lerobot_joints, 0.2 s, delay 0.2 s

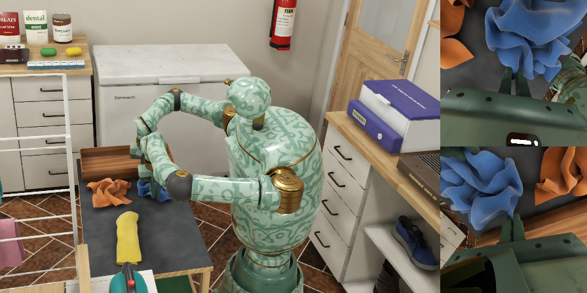R joints 94 59 -80 122 125 -116 20, 449 -256 47, 0 0 -100, 99 -16 0, 3. L joints 104 -10 -94 79 127 -104 31, 429 -128 34, -6 0 -100, -100 0 6, 10. Torso joints 223. Base. Camera 712 1371 1132, -28 -82 -50, -96 28 8
{"right_j1.pos": 94.0, "right_j2.pos": 59.1, "right_j3.pos": -79.9, "right_j4.pos": 121.6, "right_j5.pos": 125.3, "right_j6.pos": -115.7, "right_j7.pos": 19.7, "right_grip.pos": 2, "left_j1.pos": 104.0, "left_j2.pos": -10.1, "left_j3.pos": -94.1, "left_j4.pos": 78.7, "left_j5.pos": 127.4, "left_j6.pos": -104.2, "left_j7.pos": 31.3, "left_grip.pos": 9, "t1.pos": 223.4, "forward.pos": 0.0, "left.pos": 0.0, "turn_left.pos": 0.0}

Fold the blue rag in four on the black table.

{"right_j1.pos": 93.9, "right_j2.pos": 57.7, "right_j3.pos": -82.2, "right_j4.pos": 118.5, "right_j5.pos": 124.8, "right_j6.pos": -114.5, "right_j7.pos": 17.6, "right_grip.pos": 1, "left_j1.pos": 102.2, "left_j2.pos": -10.7, "left_j3.pos": -94.4, "left_j4.pos": 75.1, "left_j5.pos": 128.2, "left_j6.pos": -104.4, "left_j7.pos": 28.4, "left_grip.pos": 6, "t1.pos": 264.4, "forward.pos": -0.1, "left.pos": 0.0, "turn_left.pos": 0.0}
